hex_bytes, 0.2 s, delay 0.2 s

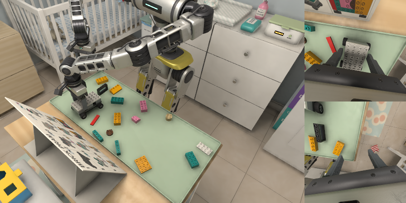R -328 674 948, 0 100 0, -97 0 26, 76. L -312 719 688, 0 100 0, -72 0 69, 73. Base. Camera 787, 3 71 70, 100 -4 0

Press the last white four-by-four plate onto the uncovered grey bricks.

80080080080080080050481280877F800800800568800800800
